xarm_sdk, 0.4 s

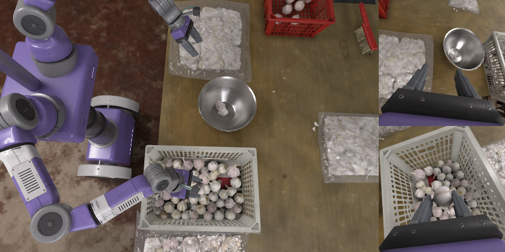R 586 -329 177, 59 -8 -80, -12 -99 0, 48. L 556 229 265, 58 -24 -78, -20 -97 15, 66. Camera 549 -369 1133, 0 28 -96, 100 5 1
right.set_servo_cartesian([586.1, -329.2, 176.9, 179.7, -36.5, -6.9])
right.set_gripper_position(438)
left.set_servo_cartesian([556.3, 228.8, 264.7, 169.4, -37.8, -5.3])
left.set_gripper_position(593)

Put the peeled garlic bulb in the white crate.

right.set_servo_cartesian([592.7, -345.3, 112.5, 179.8, -36.3, -8.0])
right.set_gripper_position(395)
left.set_servo_cartesian([556.1, 228.9, 264.7, 169.4, -37.8, -5.2])
